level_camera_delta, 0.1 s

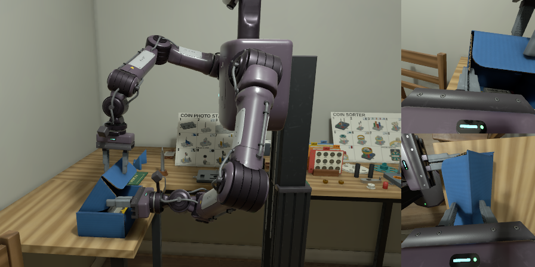R -275 321 893, -6 100 0, -100 -6 5, 49. L -264 392 797, -100 2 2, 2 -3 100, 2. Base. Camera 1304, 0 22 98, 100 -1 0

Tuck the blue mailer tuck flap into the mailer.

R493510501500500501499 L500500500500500500498 B500500500
